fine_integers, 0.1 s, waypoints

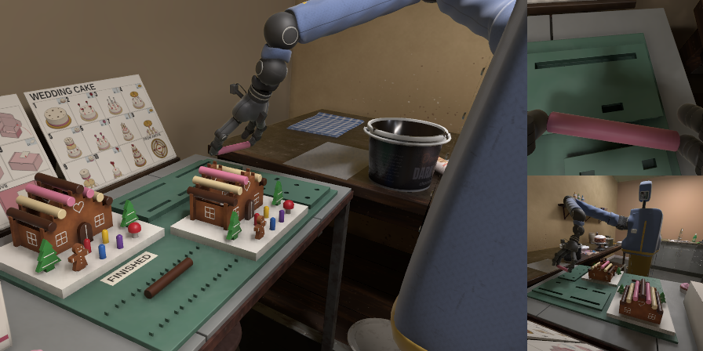R 840 -307 126, 53 -7 -84, -4 -100 5, 116, tips 0 -71 176, 15 66 178, -15 69 178. Camera 13 620 503, 57 -74 -36, -78 -62 4
84048,-30653,12623,29578,-393,8521,11623,0,-7144,17630,1517,6583,17806,-1517,6876,17776

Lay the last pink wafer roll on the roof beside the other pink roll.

81557,-27536,17623,28474,-4603,7973,11410,0,-6962,17687,1517,6572,17813,-1517,6695,17802
